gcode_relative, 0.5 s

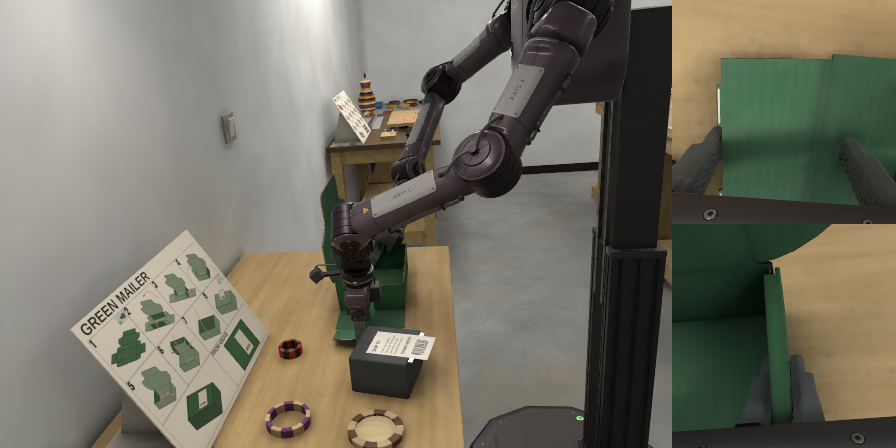R 501 -119 24, 51 1 -86, 1 -100 -1, 9. L 482 224 19, 0 -9 -100, 2 -100 9, 88. Base. Camera 300 1274 639, 19 -92 -33, -98 -16 -11

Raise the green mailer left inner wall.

T1 G91 G1 X-0.4 Y0.2 Z0.3 A0.0 B0.0 C0.0 S0.0
T2 G91 G1 X-1.5 Y-21.2 Z31.2 A2.8 B-11.6 C-0.1 S26.4
M100 (base) 0.0 0.5 0.1
